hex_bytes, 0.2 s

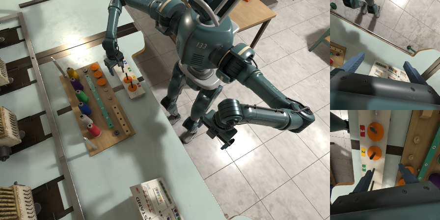R -276 935 759, 0 100 0, -65 0 -76, 74. L 201 682 240, 0 100 0, 68 0 -74, 110. Base. Camera 1068, 2 89 46, 100 -3 0

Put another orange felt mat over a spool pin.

69199292980680598F52C800800800800800800000800800800
